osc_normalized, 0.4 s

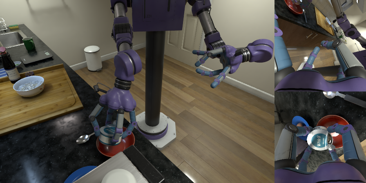R 894 -265 113, 39 -28 -88, -17 91 -37, 77, tips 0 -47 179, 46 -1 179, -1 50 179, -50 1 179. L 617 135 231, -3 -96 -29, 6 -29 96, 13, tips 0 16 179, 146 0 157, 0 -16 179, -143 0 160. Camera 1368 -166 644, -81 1 -58, 3 100 -2

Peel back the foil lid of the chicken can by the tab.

[0.047, -0.022, 0.006, -0.063, -0.124, -0.002, 0.37, 0.000, 0.000, 0.000, 0.000, 0.000, 0.000, 0.000, 0.000, 0.000, 0.000, 0.000, 0.000, 0.000, 0.000, 0.000, 0.000, 0.000, 0.000, 0.87, 0.000, 0.000, 0.000, 0.000, 0.000, 0.000, 0.000, 0.000, 0.000, 0.000, 0.000, 0.000]
